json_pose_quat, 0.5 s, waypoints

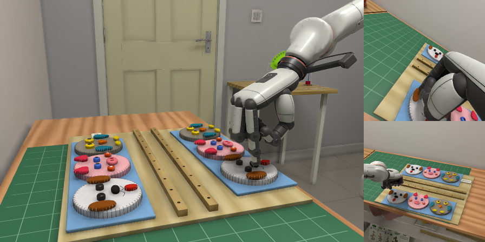R 562 -36 78, 8 13 -99, 100 4 9, 0, tips 33 66 115, 23 76 179, 9 61 108, -14 56 100, -32 54 92. Base. Camera 909 497 321, -30 -92 -26, -95 31 1
{"arm": {"position": [0.562, -0.036, 0.078], "rotation": [0.016, -0.690, -0.719, -0.077], "gripper": 0.000, "thumb": [0.033, 0.066, 0.115], "index": [0.023, 0.076, 0.179], "middle": [0.009, 0.061, 0.108], "ring": [-0.014, 0.056, 0.100], "little": [-0.032, 0.054, 0.092]}, "base": [0.000, 0.000, 0.000]}

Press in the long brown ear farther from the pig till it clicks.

{"arm": {"position": [0.562, -0.037, 0.066], "thumb": [0.030, 0.063, 0.115], "index": [0.024, 0.069, 0.177], "middle": [0.009, 0.062, 0.105], "ring": [-0.015, 0.057, 0.094], "little": [-0.032, 0.055, 0.085]}}
